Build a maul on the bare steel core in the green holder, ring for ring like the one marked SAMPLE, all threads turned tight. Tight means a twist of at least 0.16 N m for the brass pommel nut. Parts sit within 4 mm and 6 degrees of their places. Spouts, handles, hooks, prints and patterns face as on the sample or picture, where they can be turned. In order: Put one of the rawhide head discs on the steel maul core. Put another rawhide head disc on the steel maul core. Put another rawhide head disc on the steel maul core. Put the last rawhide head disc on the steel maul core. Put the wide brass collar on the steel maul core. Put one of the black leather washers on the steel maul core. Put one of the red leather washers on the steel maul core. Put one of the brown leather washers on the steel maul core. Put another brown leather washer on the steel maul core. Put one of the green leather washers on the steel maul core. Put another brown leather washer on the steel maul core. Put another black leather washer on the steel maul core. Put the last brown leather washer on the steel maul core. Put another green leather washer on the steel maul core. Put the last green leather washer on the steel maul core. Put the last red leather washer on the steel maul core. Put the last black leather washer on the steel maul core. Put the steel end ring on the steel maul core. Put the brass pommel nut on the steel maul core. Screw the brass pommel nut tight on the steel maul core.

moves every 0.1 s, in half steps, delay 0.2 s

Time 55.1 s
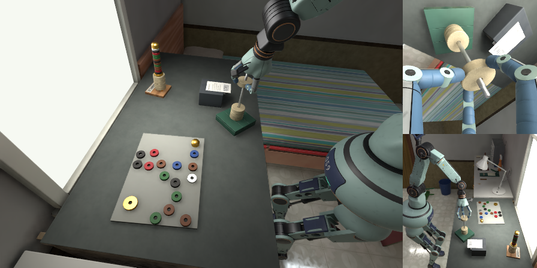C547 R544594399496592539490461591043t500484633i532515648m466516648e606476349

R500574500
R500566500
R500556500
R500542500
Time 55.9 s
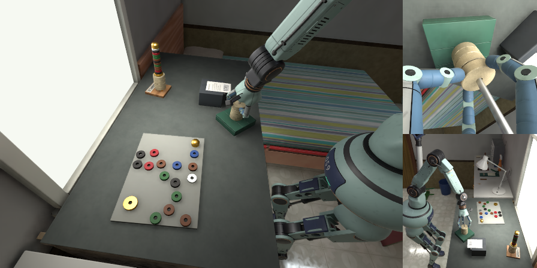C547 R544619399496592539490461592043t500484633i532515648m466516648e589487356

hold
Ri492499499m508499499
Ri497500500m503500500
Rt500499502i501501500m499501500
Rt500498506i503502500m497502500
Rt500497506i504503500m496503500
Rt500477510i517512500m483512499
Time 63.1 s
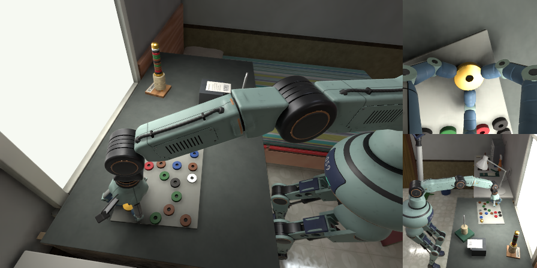C547 R454641308482598498441491580036t500472633i522512633m478513633e549558323

Rm506497497
Rm505498498
Ri495497498
hold
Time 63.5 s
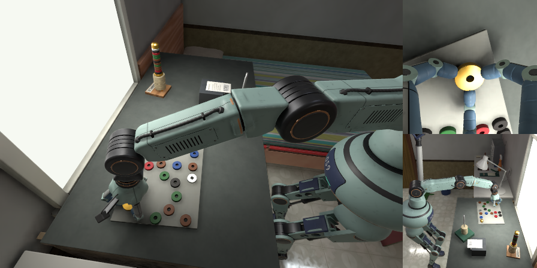C547 R454641308482598498441491580035t500473632i521512632m478512632e549558323

Rt500504498i494496497m507498497
R502500500i493496497m507497497
R504482502t500505497i492495496m508497496
R509460507500502500500t500506497i491495495m509496496
R522440522500504500500i490495494
R537428539500508500500t500507497i489494494m510495495
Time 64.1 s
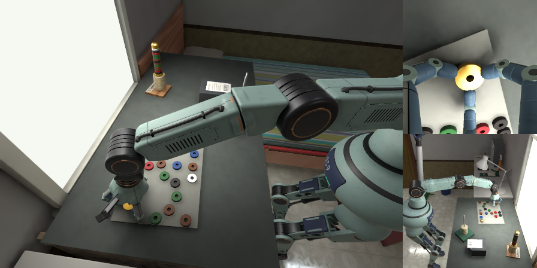C547 R455640309482598498441491580035t500473632i522512633m479512632e549555323

R550426550500510500500
R557430557500510498500t500508496i488493493m511494494
R561436561500510498500
R562438563500512498500
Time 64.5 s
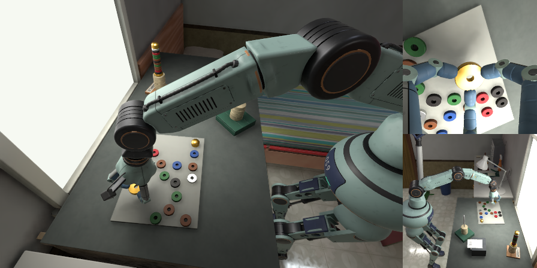C547 R462626316481598499446490583035t500473632i522512633m479512632e553531328

R564442565500512498500
R566444565500512498500
R566446567500512498500
R566446569500512498500
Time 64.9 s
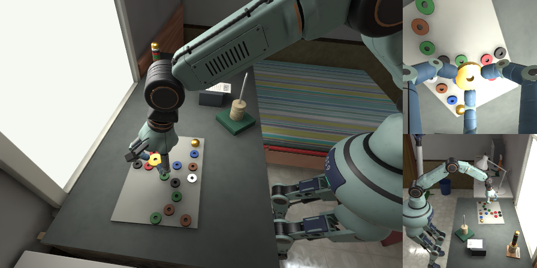C547 R475612331481598500453491588035t500473633i522512633m479512632e564509336

R566446567502510498500
R566448567502510498500
R566450567500512498500
R568452568500512498500
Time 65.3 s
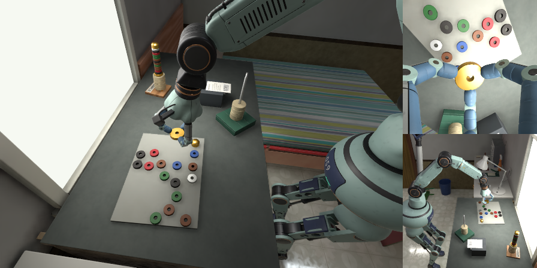C547 R489600346481598502460491591035t500473633i522512633m479512632e576494342

R568452570500510498500
R566454571500510498500
R568454570502512498500
R568458568502512498500
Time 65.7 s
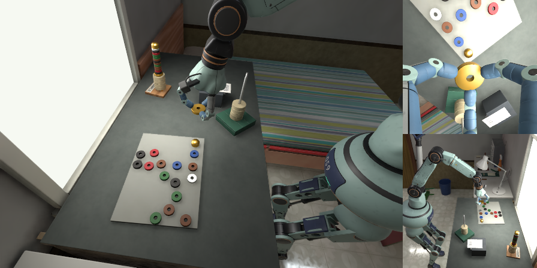C547 R504589361481598503468491594035t500473633i522512633m479512632e590484347

R570458570500512498500
R570460570500510498500
R571462574502510500500
R571466574502512500500
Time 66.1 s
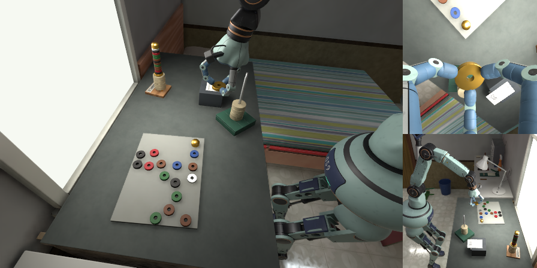C547 R519580377482598504477492597035t500473633i522512633m479512632e603477349

R572472572500512498500
R568478568500510498500
R557488559502508500500
R542498543502506500500
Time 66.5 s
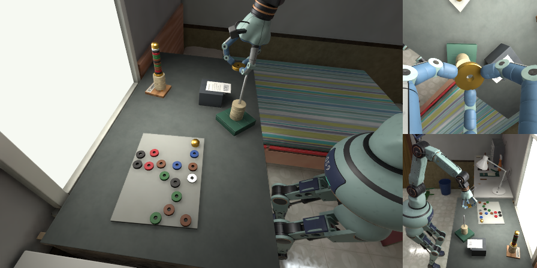C547 R535573393482598506485492598035t500473633i522512633m479512632e613473349

R522500524
R507500507500502498500
hold
Ri487494492m511495494
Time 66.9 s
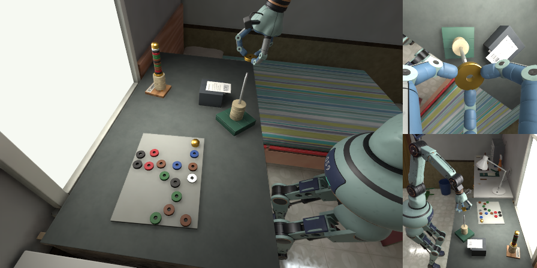C547 R544571403482598507489491599035t500473633i522512633m479512632e616472349

R498502500502500500500
R500524500502500502500
R502546502504500504500
R502550502504500506500
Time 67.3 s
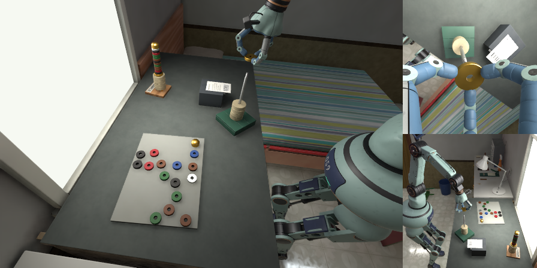C547 R544571403483598507490491599035t500473632i522512633m479512632e616472350

R500542500
R500528500502500502500
R500516500
R502514500
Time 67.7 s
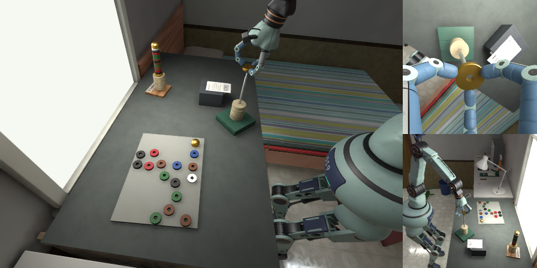C547 R544581403480598509490488599035t500473632i522512633m479513632e613473351

R502518500
R500524500
R498532500
R500548500
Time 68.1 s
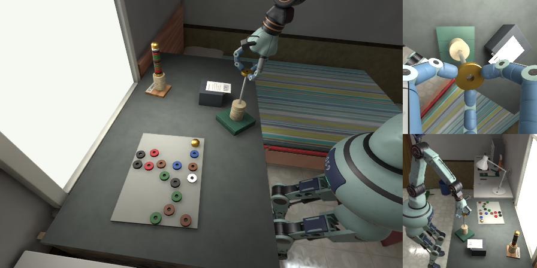C547 R544585403480597510490488599035t500473632i522512633m479513632e612474352

R500560500
R500560500
R500556500
R500544500
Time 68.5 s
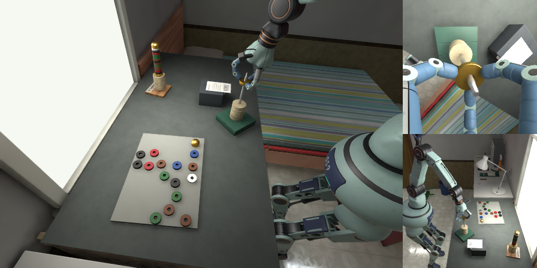C547 R544595403480597510490488599035t500473632i522512633m479513632e607477356

R500528500
R500512500
R500504500
hold
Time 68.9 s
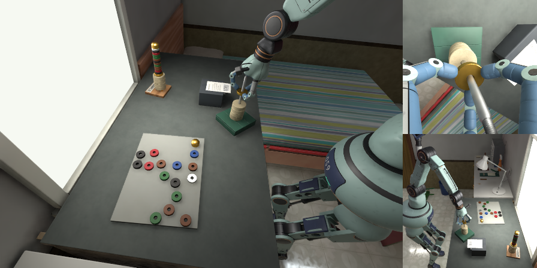C547 R544605403480597510490488599035t500473632i521512633m479513632e602480360

hold
Rt500505498i489495495m509497497
Rt500495508i501502508m497503509
Rt500473515i524515516m474516517
R500500500t500451514i540523514m459523514
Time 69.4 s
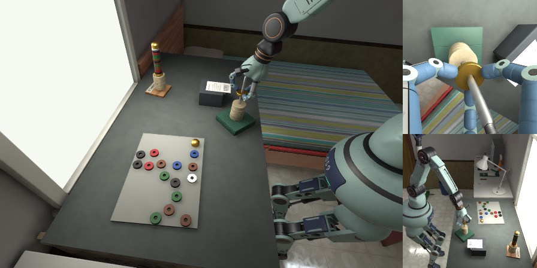C547 R544606403480597510490488599035t500473632i521512633m479513632e602480360

Rt500458506i541523505m460522505
Ri526514499
Rt500488497i515508497m486508497
hold
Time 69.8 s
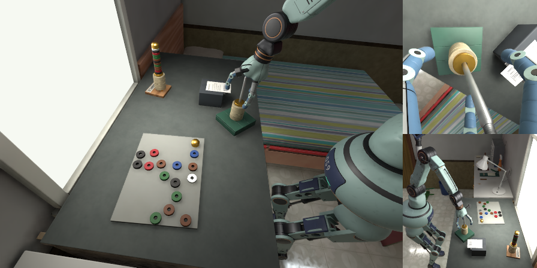C547 R544606403480597510490488599117t500430649i556533650m443533650e602480360

Ri504502499
Rt500499500
Rt500499500m499500500
R500496500t500505501i495497500m505497500
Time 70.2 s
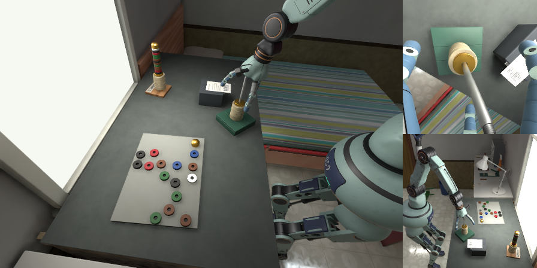C547 R544606403480597510490488599142t500419647i570540647m430541647e602480360

R500482498t500513500i490494500m510494500
R499466490i490494500m510494500
R495464460500498500500t500509499i491495499m509495499
R486472431500496498500t500506500i491495500m509494500
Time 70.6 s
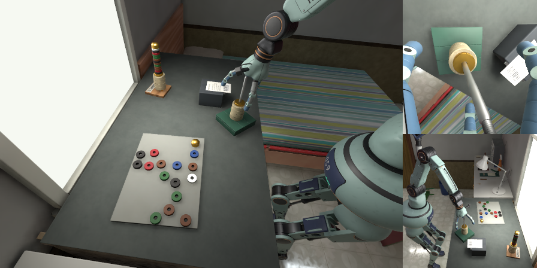C547 R544604403480597510490488599135t500424647i565538647m435538647e603479359

R469488414499490494500t500505500i490494500m510494500
R452502412499484492500t500505500i490494500m510494500
R443514417499482492500t500506500i490494500m510494500
R439520421499482494500t500508500i490494500m510494500
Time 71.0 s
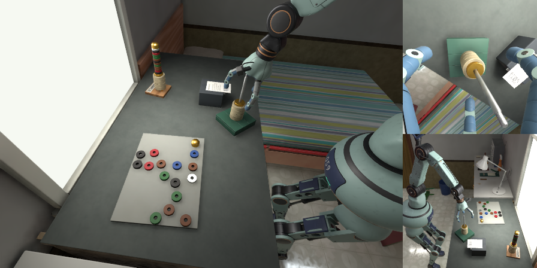C547 R541598390481598510486487598109t500435647i553531647m447531647e606476352

R437524423499482494500t500508500i490494500m510494500
R435526425497482494500t500509500i490494500m510494500
R432530428497482494500t500509500i490494500m511494500
R432532430497482494500t500509500i489494500m511494500
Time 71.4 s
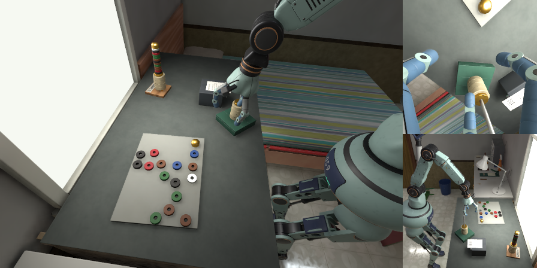C547 R528602372486599508472488595085t500444647i541524647m459524647e597480349

R432534428497480494500t500511500i489494500m511494500
R432534430497482494500t500512500i495497500m505497500
R432536434497482494500t500512500i496498500m504498500
R432540434497482494500t500509500i499499500m501499500
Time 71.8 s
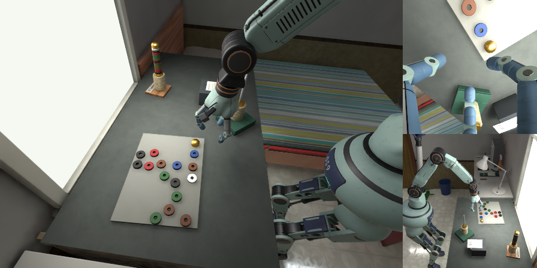C547 R514609355490599505458491590058t500456647i529517647m471517647e584488345

R432542436497482494500t500503499i493496498m507496498
R432544436497482494500t500505500i499499500m501499500
R438548437496482494500t500505499i495497498m506497498
R445548444496482496500t500504500i502501501m498501501
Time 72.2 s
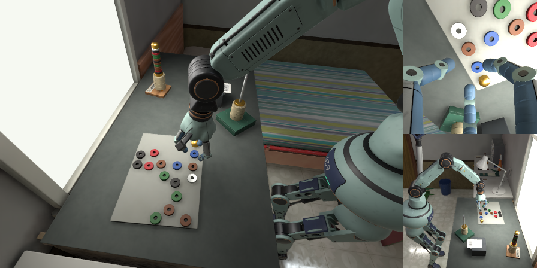C547 R499618340495600503446495584044t500468647i525514646m476514647e570501340

R458542457498486498500t500501500
R471534468498490498500
R487518485
hold
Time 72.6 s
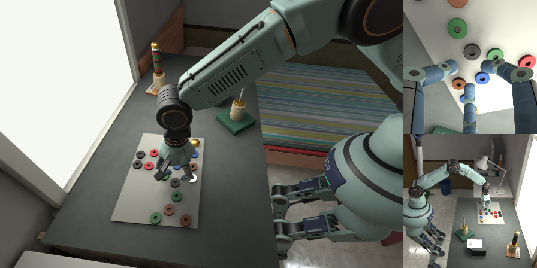C547 R488628328499600501435499576039t500472646i524513646m477513646e560516334

hold
hold
hold
R500520500
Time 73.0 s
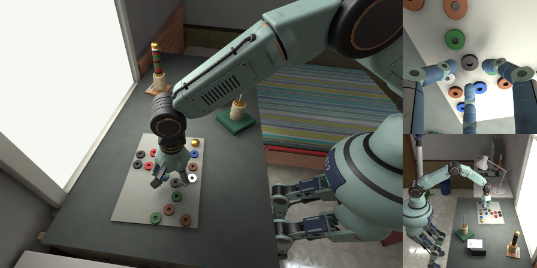C547 R486630326500600500434500575040t500472646i525514647m476514647e558519333

R500538500
R500540500
R500528500
R500516500
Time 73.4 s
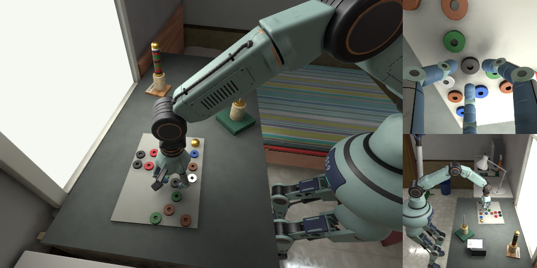C547 R486635326500600500434500575040t500472646i525514647m476514647e557522333

hold
hold
Rt500505500i495498500m505498500
hold
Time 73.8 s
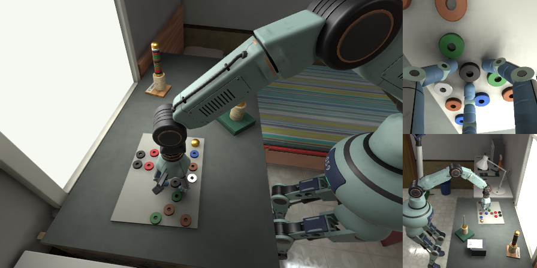C547 R486638326500600500434499575040t500472646i525514647m476513647e556524333

Rt500505500i495497500m505498500
Rt500505500i495497500m505497500
Rt500505500i495497500m505497500
Rt500502500i498499500m505497500
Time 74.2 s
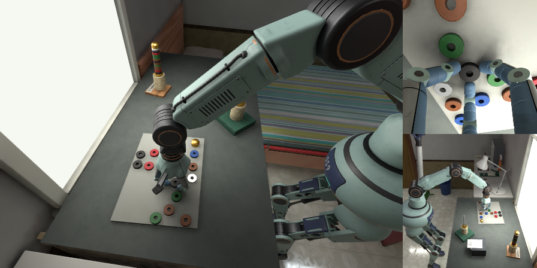C547 R486638326500600500434499575030t500477646i520512647m480512647e556524333

Rt500504498i494496497m506497497
Rt500509495i487493493m512493493
Rt500513494i482490490m517490490
Ri484491491
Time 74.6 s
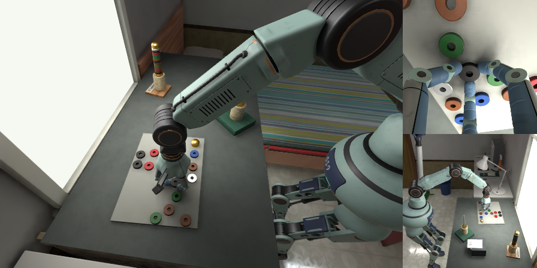C547 R486638326500600501434499575027t500479647i518510647m482511647e556524333

Rm516491492
hold
hold
R502480502
R507456507
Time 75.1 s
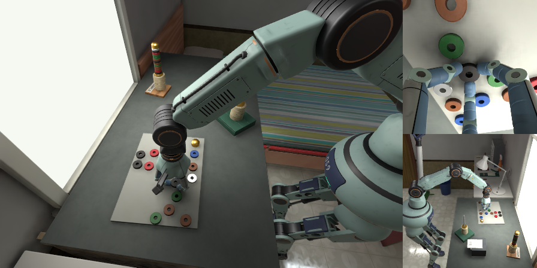C547 R486638326500600500434499575025t500479646i517510646m482510646e556524333

R518434523500506500500
R529422538500512500500
R540420551500516500500
R547424558500516498500
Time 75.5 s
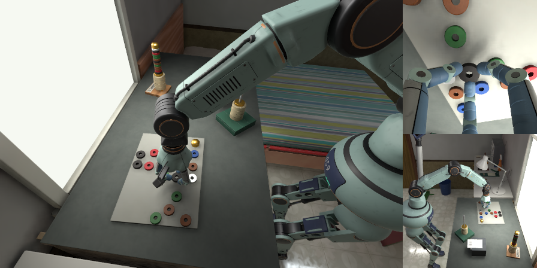C547 R488630328499600500435499576025t500479646i517510646m482510646e559517334

R550428564500516498500
R552432568500518498500
R554434572502518500500
R556436569502516500500
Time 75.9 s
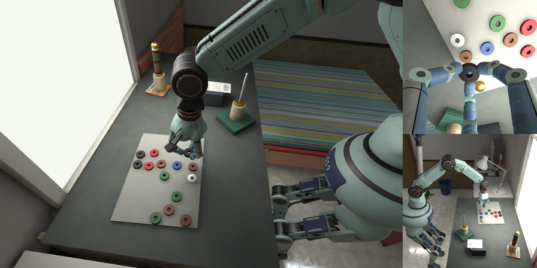C547 R497613341499600500445499583025t500479646i517510646m482510646e570501341

R556440571500516498500
R556442573500518498500
R559444575500518498500i485491492m515490492
R561446575500516498500
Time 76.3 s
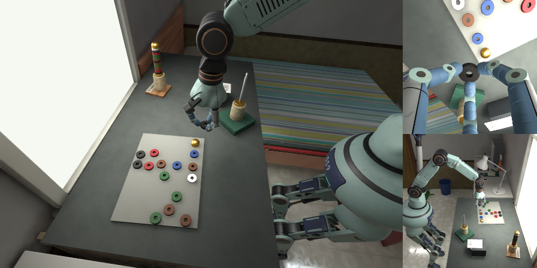C547 R509599357499600500456499590025t500479646i517510646m482510646e583489347

R561450575502516498500
R561450579502518498500
R561456579500518498500
R561462579500516500500
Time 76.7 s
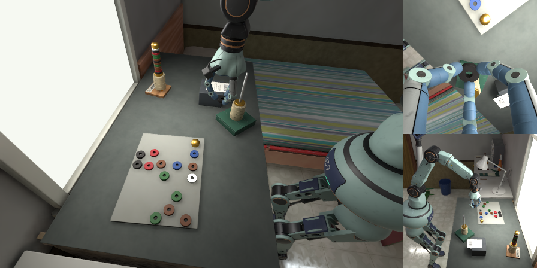C547 R522587374499600500469499595025t500479646i517510646m482510646e595481351

R563468581502516500500
R563476579502516498500
R550488564500512498500
R537496551500510498500
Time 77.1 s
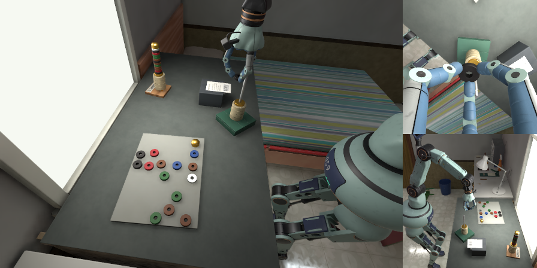C547 R536578392499600500481500598025t500479646i517510646m482510646e604477353

R520500526
R507500507502502500500
R500500500
hold
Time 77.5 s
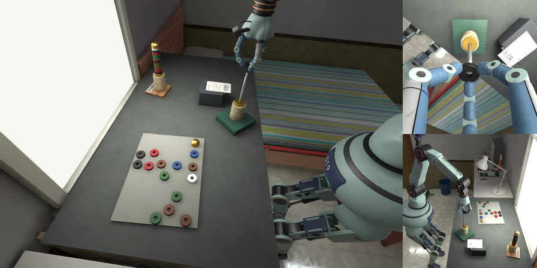C547 R544576403500600500489500599025t500479646i517510646m482510646e607477356

R500502500
R498512500
R496520500
R498520500
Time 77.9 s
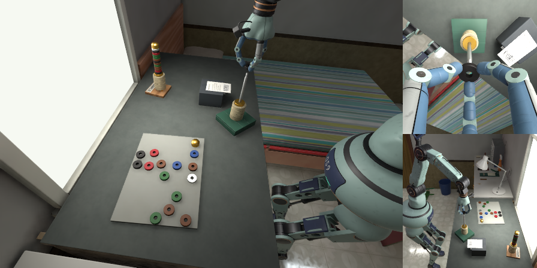C547 R544576403500600501489499599025t500479646i517510646m482510646e607476356

R500516500
R500516500
R500518500
R500526500t500513494i486491493
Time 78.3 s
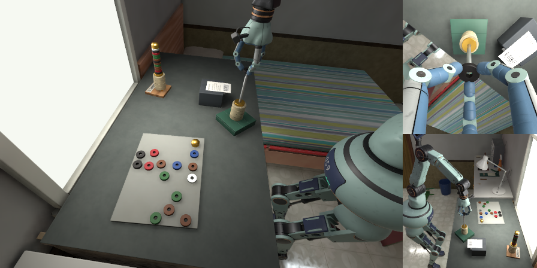C547 R544580403500600501489499599025t500479646i517510646m482510646e606477357

R500538500
R500556500
R498568500
R498570500
